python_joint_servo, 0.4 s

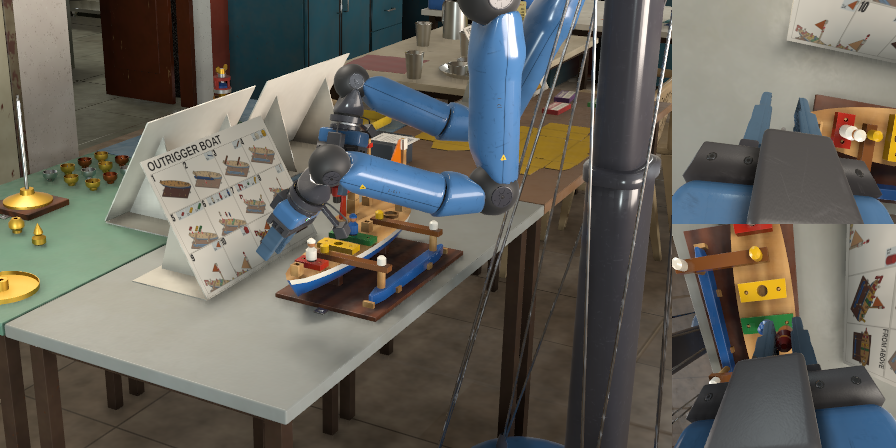R joints -39 19 96 17 -103 -50, 431 145 177, -3 34 -94, 100 7 0, 21. L joints 45 -10 119 24 -84 -43, 410 420 143, 58 0 -82, 0 -100 0, 31. Torso joints 754. Base. Camera -673 2011 901, 48 -81 -35, -86 -51 0
right.servo_j([-0.675, 0.333, 1.674, 0.293, -1.797, -0.870])
right.gripper.move(0.021)
left.servo_j([0.791, -0.171, 2.082, 0.423, -1.459, -0.742])
left.gripper.move(0.031)
torso.move(0.754)
base.move(0.000, 0.000, 0.000)

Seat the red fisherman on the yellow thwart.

right.servo_j([-0.801, 0.362, 1.518, 0.300, -1.687, -0.951])
right.gripper.move(0.010)
left.servo_j([0.790, -0.171, 2.083, 0.422, -1.459, -0.741])
